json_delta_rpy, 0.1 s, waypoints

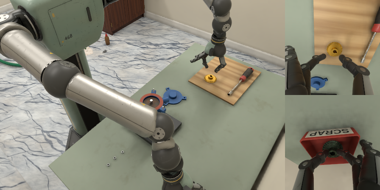R 805 -191 36, 35 -4 -94, 11 99 0, 17, tips 0 -18 144, 23 78 145, 0 17 146, -23 77 145. L 562 410 80, 1 1 -100, 100 0 1, 34, tips 0 27 145, 23 -99 132, 0 -25 147, -23 -99 132. Base. Camera 869 -401 761, -48 49 -73, 75 66 -5

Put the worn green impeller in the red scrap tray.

{"right": {"position": {"x": 0.0, "y": 0.0, "z": -2.0}, "grip": 0.04, "thumb": {"thumb_x": 0.0, "thumb_y": -1.0, "thumb_z": 0.0}, "index": {"index_x": 0.0, "index_y": 0.8, "index_z": 0.1}, "middle": {"middle_x": 0.0, "middle_y": 0.1, "middle_z": 0.0}, "ring": {"ring_x": 0.0, "ring_y": 0.1, "ring_z": -0.1}}, "left": {"position": {"x": 0.7, "y": 0.2, "z": 0.1}, "rotation": {"roll": -0.3, "pitch": -0.1, "yaw": 0.1}, "thumb": {"thumb_x": 0.0, "thumb_y": 0.5, "thumb_z": 0.1}, "index": {"index_x": 0.0, "index_y": -2.9, "index_z": -2.8}, "middle": {"middle_x": 0.0, "middle_y": -0.3, "middle_z": 0.5}, "ring": {"ring_x": 0.0, "ring_y": -3.0, "ring_z": -2.9}}, "base": {"forward": 0.6, "left": 0.4, "turn_left": 0.0}}
